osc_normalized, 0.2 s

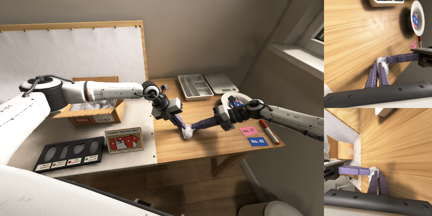R 509 -52 20, -10 77 -63, 8 -62 -78, 5. L 492 10 27, 8 -56 -83, 10 -82 56, 7. Base. Head 15 48. Camera 146 20 529, 65 17 -74, 26 -97 0

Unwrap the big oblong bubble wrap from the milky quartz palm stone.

[0.005, -0.054, -0.008, 0.000, 0.000, 0.000, 1.00, -0.007, 0.056, -0.001, 0.000, 0.000, 0.000, 1.00, 0.000, 0.000, 0.000, 0.000, 0.000]
